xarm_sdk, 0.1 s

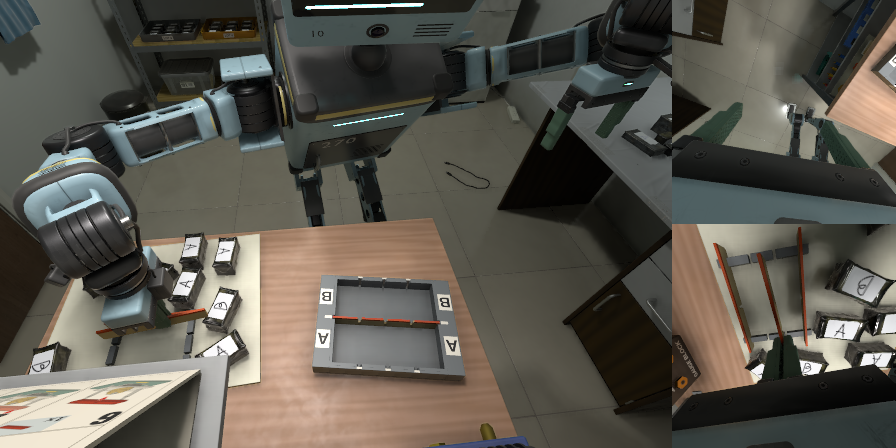R 501 -471 87, 0 0 -100, -100 5 0, 2. L 448 293 248, 0 0 -100, 0 -100 0, 110. Base. Camera 810 -266 595, -63 19 -76, 29 96 0
right.set_servo_cartesian([500.9, -470.5, 87.0, -179.8, 0.1, -93.0])
right.set_gripper_position(17)
left.set_servo_cartesian([448.5, 293.3, 248.5, -180.0, 0.0, 0.0])
left.set_gripper_position(850)
base.move(0.0, 0.0, 0.0)

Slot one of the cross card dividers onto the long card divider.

right.set_servo_cartesian([512.3, -420.8, 94.2, -180.1, -0.1, -85.3])
right.set_gripper_position(0)
left.set_servo_cartesian([448.8, 293.5, 248.4, -180.0, 0.0, 0.0])
base.move(-0.1, -0.2, 0.0)
